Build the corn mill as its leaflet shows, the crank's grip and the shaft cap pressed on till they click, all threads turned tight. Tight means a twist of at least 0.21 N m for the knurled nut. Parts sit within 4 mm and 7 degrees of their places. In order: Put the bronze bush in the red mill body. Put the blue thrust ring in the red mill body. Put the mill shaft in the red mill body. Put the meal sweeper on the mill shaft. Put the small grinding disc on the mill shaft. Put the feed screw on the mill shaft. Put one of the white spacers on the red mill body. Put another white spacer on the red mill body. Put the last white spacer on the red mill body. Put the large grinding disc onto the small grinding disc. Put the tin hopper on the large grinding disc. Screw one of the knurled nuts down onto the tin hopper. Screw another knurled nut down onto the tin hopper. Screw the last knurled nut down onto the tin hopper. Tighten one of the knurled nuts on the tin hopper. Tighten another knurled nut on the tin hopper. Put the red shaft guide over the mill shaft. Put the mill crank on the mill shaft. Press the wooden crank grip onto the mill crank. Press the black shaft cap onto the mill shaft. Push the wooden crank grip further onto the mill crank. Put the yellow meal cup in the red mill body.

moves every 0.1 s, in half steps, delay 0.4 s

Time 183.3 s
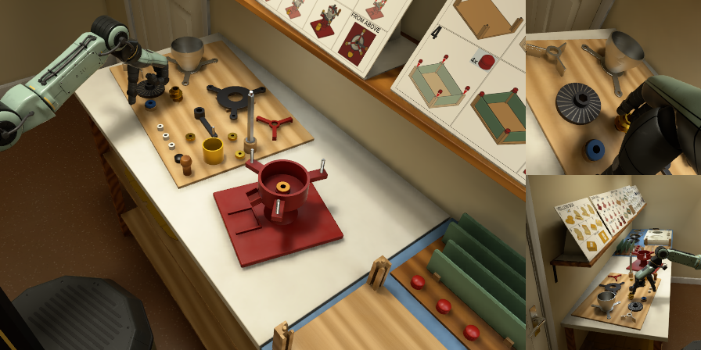C546 R421700531495600497557505582081t520489648i519625649m508553589r486548580e359659439

R496504501505500495500t500511501i500495501
R494510499509500492500t500513501i500492502
R494514499508500490500t500511500i500491501
R494516499506502491500t500510500i500490500
R498510498505502495500t500510500i500490500
Rt500510500i500491500
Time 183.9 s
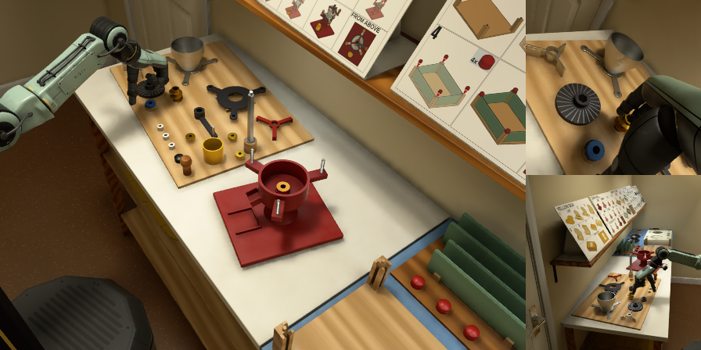C546 R421701531498600500557501582069t520498649i519619650m508553589r486548580e357659437

Rt500510500i500490500
Rt500509500i500490500
Rt500509500i500490500
Rt500508500i500490500
Rt500502500i500495500
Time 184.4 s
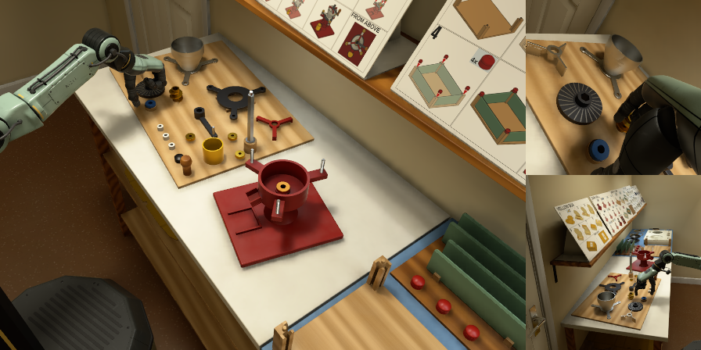C546 R420703531503600504557495582044t519514649i519602650m508553589r486548580e354659433

Rt500502500i500495500
Rt500501499i500496499
Rt501506499i501492499m500500497r500500497
Rt500501500i500498500m500499500r500501500
Rt500502500i500498500r500501500
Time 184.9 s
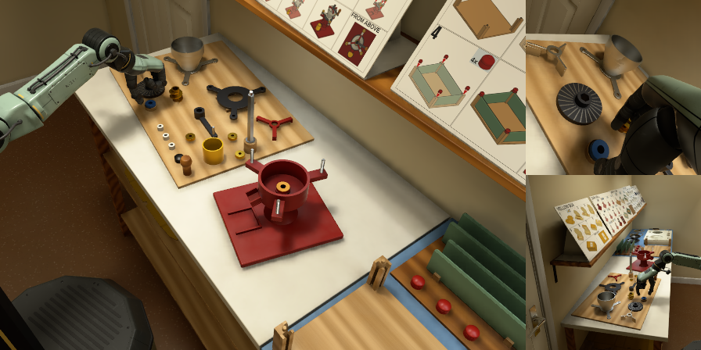C546 R420703531503600504557495582029t519523649i520590650m508553589r486548580e354659433

Rt499499500i499502500m500500502r500500501
Rt500499500
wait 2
R500516500
R500532500
R500534498
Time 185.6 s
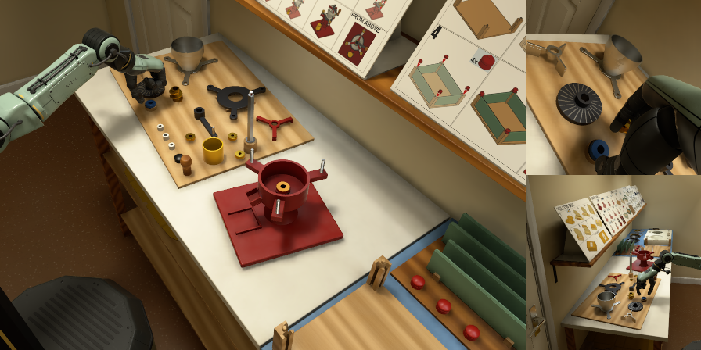C546 R421703531503600504557495582025t519526648i520587650m508552589r486548579e354659433

R500528498
R500518500
hold
hold
hold
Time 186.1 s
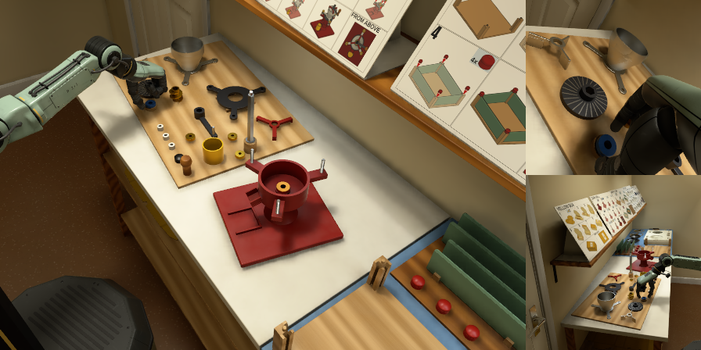C546 R421710531503600504557495582025t520526648i520587650m508552590r486548579e354659433

Rt500501500i500499500
Rt500504500i500496500
hold
Rt500504500i500496500
Rt500503500i501496500
Rt500503500i501496500
Rt500503500i501496500
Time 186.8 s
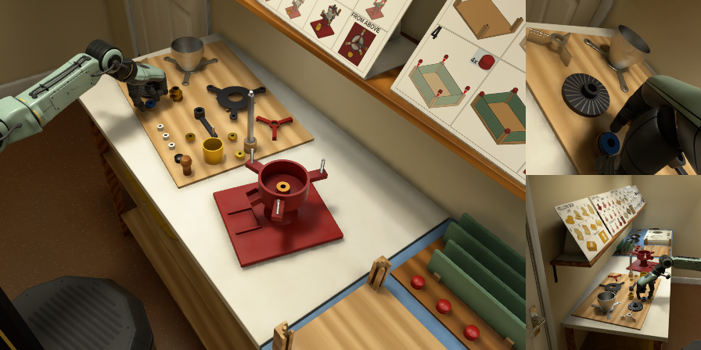C546 R421711531503600504557495582021t520529648i520584650m508552590r486548579e354659433

Rt500503500i500496500
Rt500504500i500499500
Rt500501500i500498500
Rt500504499i500494499m500500498r500500499
Rt500508498i501490498m500499496r500500496
R502496498i501490497
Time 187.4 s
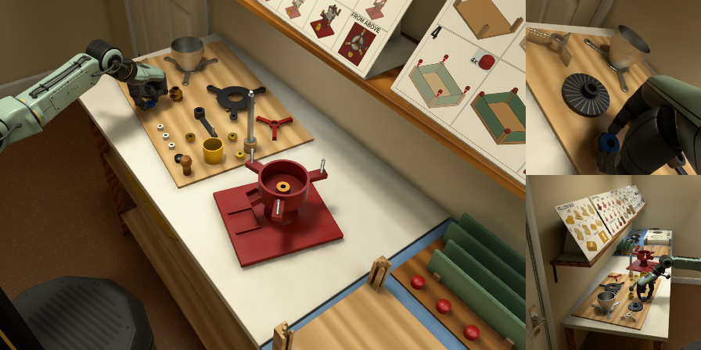C546 R421711531503600504557495582014t520534649i521580650m508552590r486548579e354659433

R508482490t501510497i502489497m500500496r500500496
R520466477t501511498m500500496r500500497
R540460457i501491498m500500496r500500497
R558458438m500500496r500501497
R565458431
R565460431m500500496r500501497
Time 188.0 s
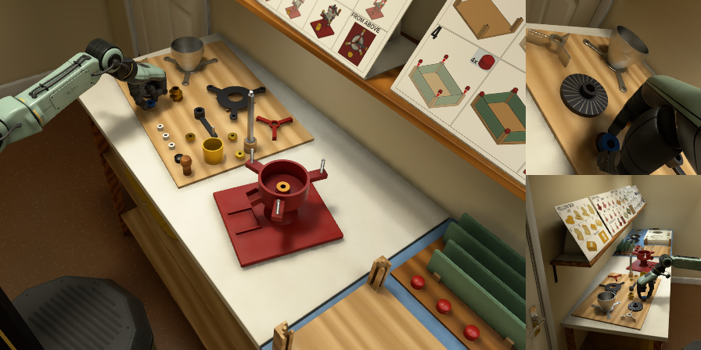C546 R422708529503600504557495582012t520534648i521577650m508552584r486549574e353659433

R566460428
R566458428i502489497m500501497r500501497
R567458430
R567460430
R567460430
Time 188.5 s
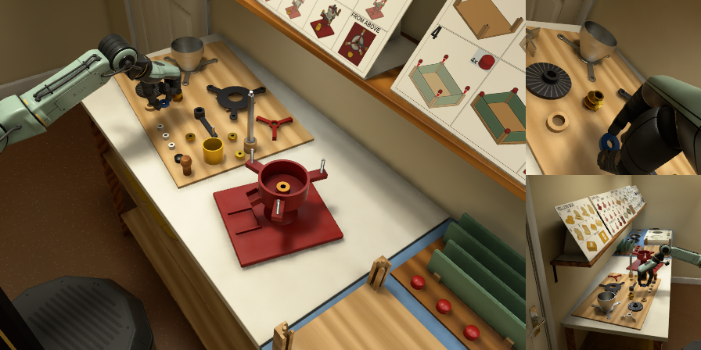C546 R440695510502600505557495582012t520534649i520578650m508552578r486550569e355659434

R567460430
R567458430
R567458430
R566462428
R566464428
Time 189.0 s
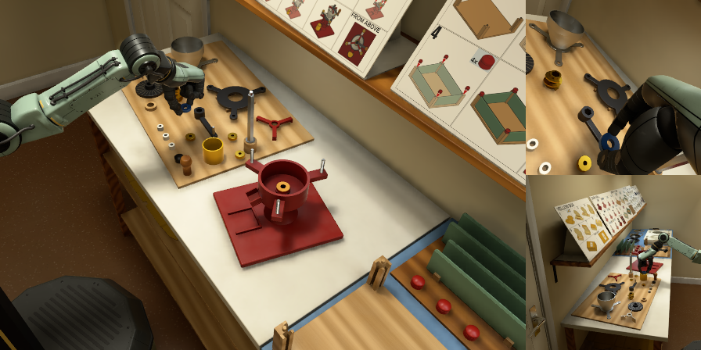C546 R458684490503600505557495582012t520534649i521578650m508553576r486551568e366658436

R566466428
R568468428
R568472428
R568476426
R570482426
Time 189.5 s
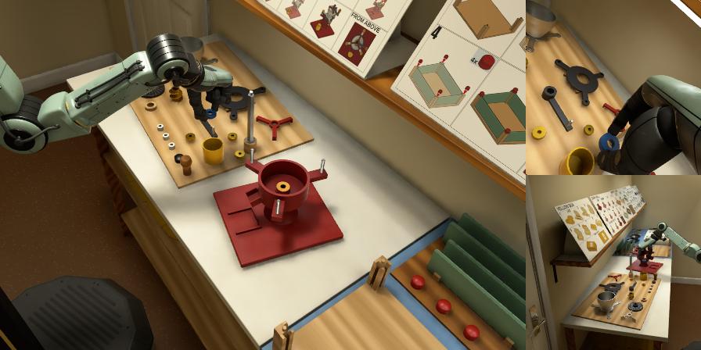C546 R475674472503600505557495582012t520534649i521578650m508553576r486551568e385654434

R570488424
R570494424
R570504426
R568520428
R561538434
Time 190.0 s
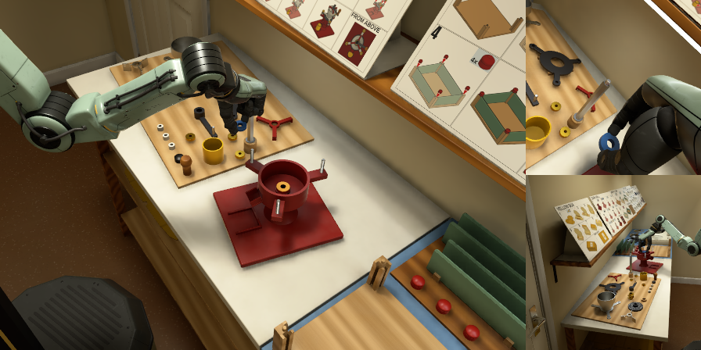C546 R494668451502600504557495582012t520534649i521578650m508553576r486551568e403646427

R548562449
R531578465
R515572483
R505554495i501490498m500501500r500501500
R500528500
